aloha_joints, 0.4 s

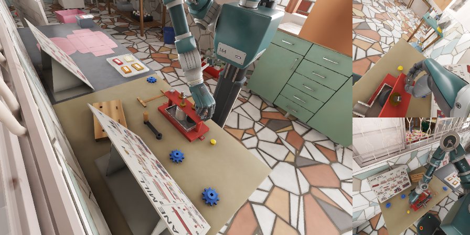R joints 129 6 -146 128 -30 -9 143, 345 79 121, -1 0 -100, 14 99 0, 21, tips 15 28 124, 23 64 125, 6 62 126, -10 43 56, -22 42 51. Torso joints 711. Base. Camera 821 296 592, -58 -41 -71, -67 74 11
[2.252, 0.107, -2.556, 2.239, -0.528, -0.164, 2.500, 0.21, 0.015, 0.028, 0.124, 0.023, 0.064, 0.125, 0.006, 0.062, 0.126, -0.010, 0.043, 0.056, -0.022, 0.042, 0.051, 0.711, 0.000, 0.000, 0.000]

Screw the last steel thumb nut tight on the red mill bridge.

[2.276, 0.065, -2.559, 2.292, -0.176, -0.297, 2.338, 0.06, 0.018, 0.047, 0.119, 0.023, 0.056, 0.122, 0.006, 0.053, 0.121, -0.010, 0.044, 0.056, -0.021, 0.042, 0.051, 0.711, 0.000, 0.000, 0.000]
